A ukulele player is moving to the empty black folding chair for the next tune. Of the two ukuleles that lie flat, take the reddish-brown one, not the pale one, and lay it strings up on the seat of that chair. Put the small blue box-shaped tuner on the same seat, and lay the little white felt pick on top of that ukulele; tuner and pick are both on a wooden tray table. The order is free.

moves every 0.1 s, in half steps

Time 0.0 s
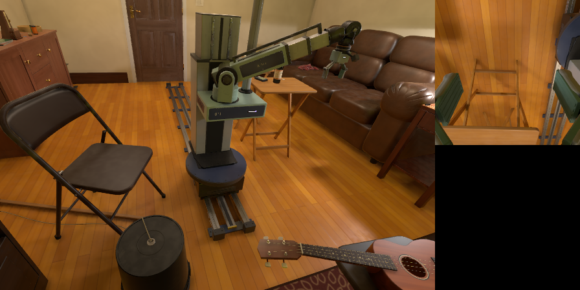C534 R661572523500600500405500470096e638526524

hold
R499506490
R499514475500498500500
R498530451500494500500
R496544424500490500500
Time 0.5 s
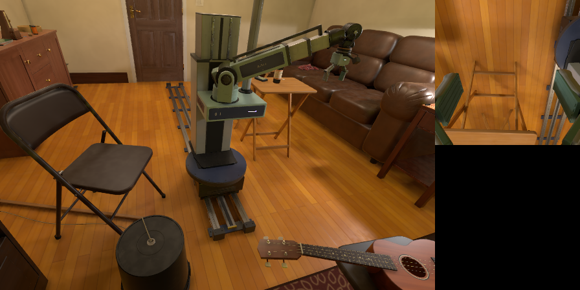C534 R660575518500600500405500469096e638527521

R496560397500486500500
R495572376500482500500
R493578364500478500500
R493580356500476500500
R492580354498474499500
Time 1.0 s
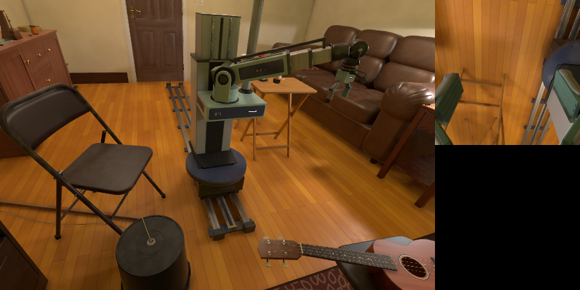C534 R660590492500600501410500456096e637539501

R492580352498472499500
R489580351498472499500
R489578349498470501497
R487574350498470501500
R484570348498468501495
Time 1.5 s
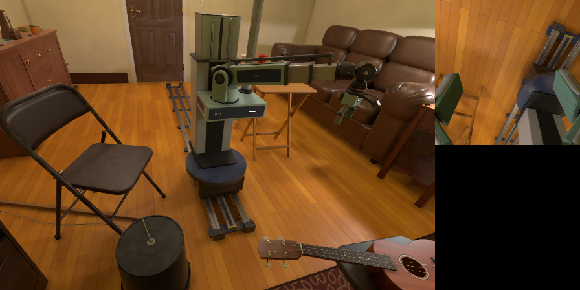C534 R658605465500600501420500440096e636553475

R482566347498466501500
R479562344498466501500
R474556343500466500500
R470550342500466500496
R465544341499466498500
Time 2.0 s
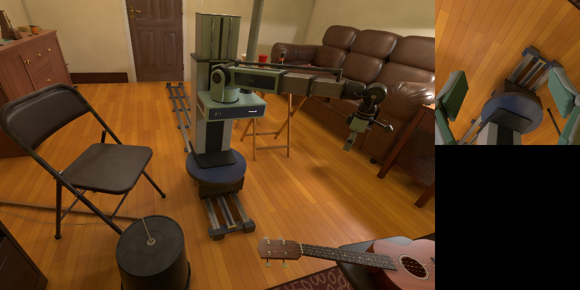C534 R653618429500600501439501421087e634563447

R461540341498466499500
R461538341498468501500
R462542342498468501497
R464546344498468501500
R466550343498468501500
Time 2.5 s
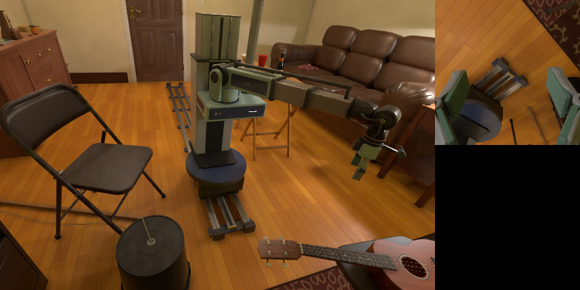C534 R646627396500600501459501409084e629570417

R468554345498470501500
R472554343498472501500
R472552343498472501500
R474548341500474500500
R473540339500476500500
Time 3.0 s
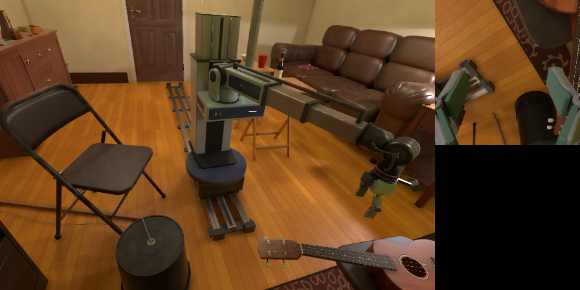C534 R641637367500600500477500403084e626580387

R474536337500478500500
R478536348498482501500
R480540364498486501500
R484548398
R489552434
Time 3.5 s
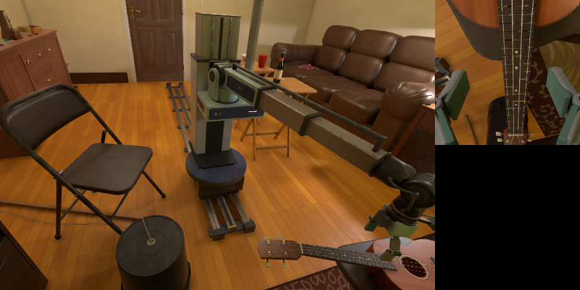C534 R636646336500600500489500401084e624587359

R494542466
R498524486
hold
hold
hold
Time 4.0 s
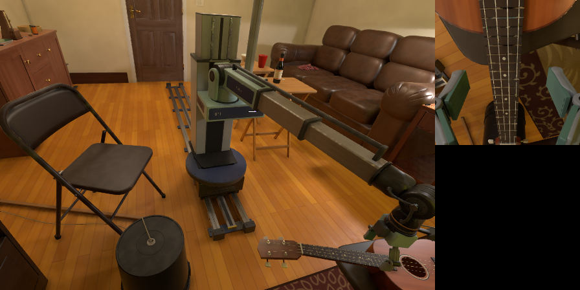C534 R636650333500600500489500401084e624592355

R511518501500502500500
R521536502500504500500
R528564502
R525580501500504500500
R516582499
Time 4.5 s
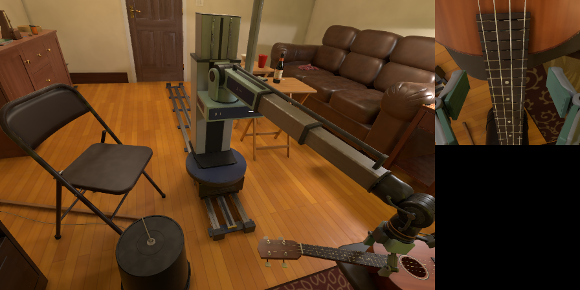C534 R640661333500600500487500401084e627599355

R508570500
R502544501
hold
hold
hold
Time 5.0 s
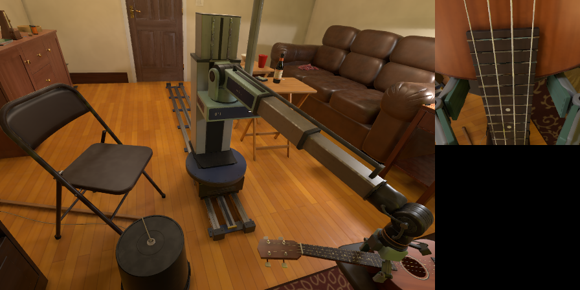C534 R641668333500600500486500401084e628608355

hold
R500500500500500500460
R500500500500500500460
R500500500500500500460
R500500500500500500460
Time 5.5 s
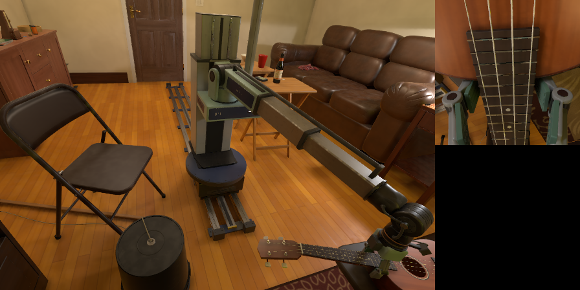C534 R641668333500600500486500401058e628608355

R500500500500500500460
R499500498500500500490
R500492500500500500490
R500474500500500500490
R496452501
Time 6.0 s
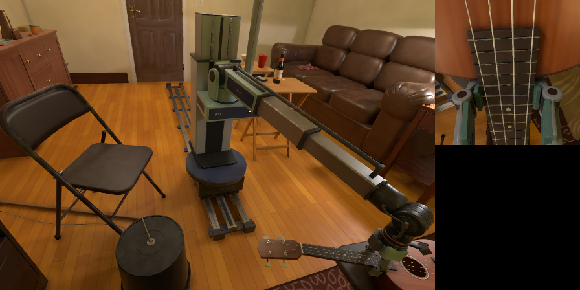C534 R640667333499600500487500401044e628607355

R489432505
R471428515
R451438523
R449454526
R463474517
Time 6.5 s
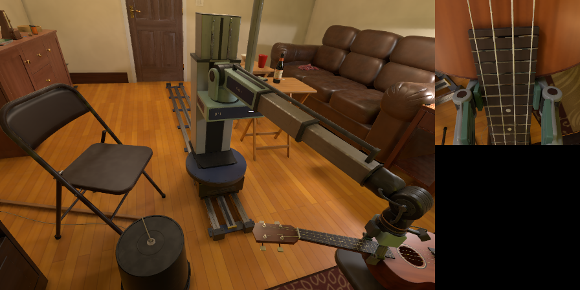C534 R633655337499600500487500401044e622596358

hold
R497492503499500498500
hold
R500496500
R495496504
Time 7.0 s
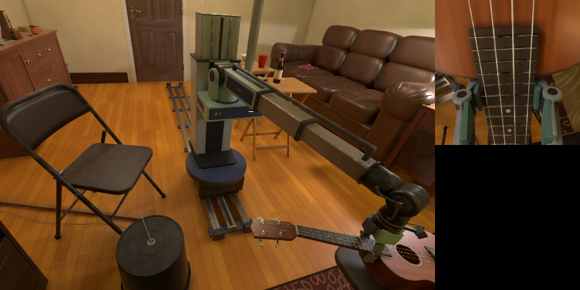C534 R632654337500600500487500401044e620595359

R471490515499504498500
R438482531499508496500
R400480549499514496500
R373482563499518498500
R355488572502520499500
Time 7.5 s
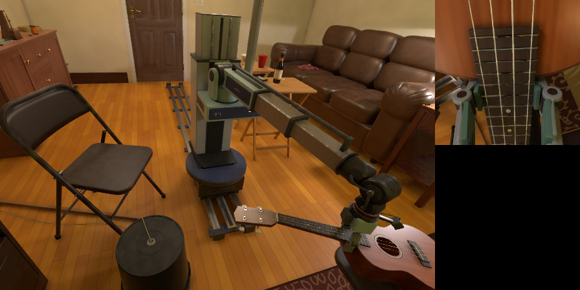C534 R619652344501600499480500402044e607593366

R349492576502522499500
R346496577500526500500
R344498578500528500500
R344500578500528500500
R344500578500528500500
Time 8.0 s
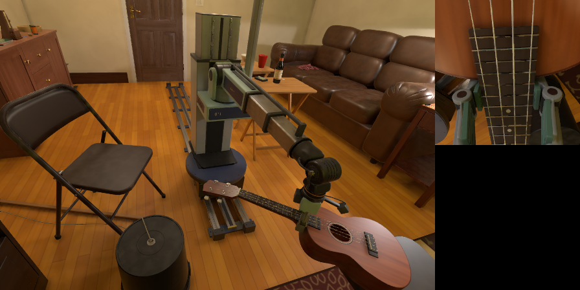C534 R583652361501600500461500408044e577593383

R344498578500530500500
R344496580500532500500
R344496580500534500500
R344496580500534500500
R344496580500534500500
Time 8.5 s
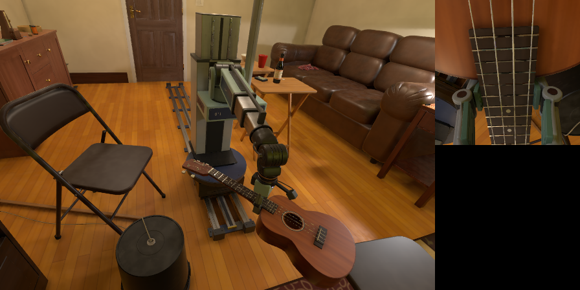C534 R551652376501600499440500420044e549593400

R347496581502536499500
R347496581502536499500
R347496583501536502500
R345494583501536502500
R348494585501536502500
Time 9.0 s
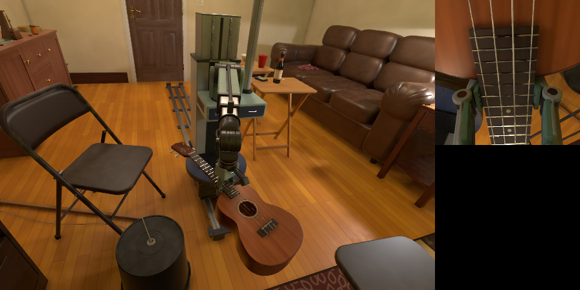C534 R519652393501600500421501438044e522592416

R348496585500538500500
R348496585500538500500
R348498587500536500500
R350498591501536502500
R352500592501536502500
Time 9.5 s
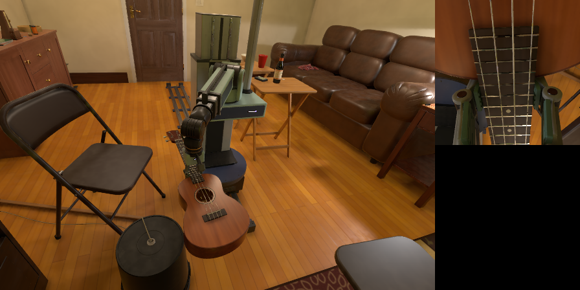C534 R488652411502600500408501462044e496592433

R353500596501536502500
R356502597501534502500
R357502601501534502500
R360504604501532502500
R360504606501532502500
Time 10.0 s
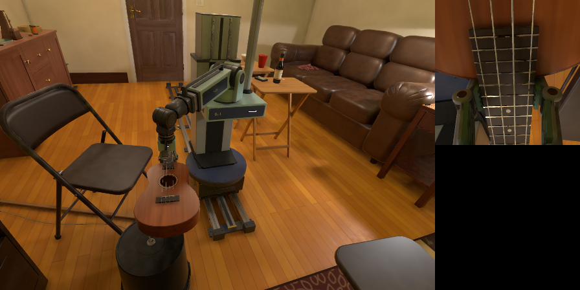C534 R461653429501600500401501484044e473593450

R363504609500530500500
R365502613500530500500
R368500616502530501500
R371496620502528501500
R373492621502526501500
